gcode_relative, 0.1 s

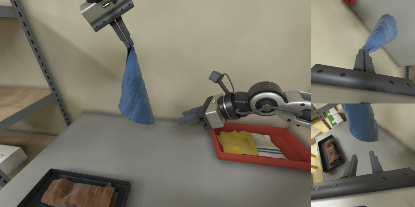R 460 -136 251, 49 66 -57, 80 -60 -1, 32. L 560 29 463, 40 -38 -83, -16 86 -48, 2. Base. Head -6 32. Camera 129 -9 513, 85 -8 -52, -10 -100 0

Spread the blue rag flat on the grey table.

T1 G91 G1 X-0.2 Y2.4 Z-0.1 A0.1 B0.0 C-0.8 S32.0
T2 G91 G1 X0.8 Y0.7 Z-0.4 A-3.2 B3.7 C5.9 S0.0
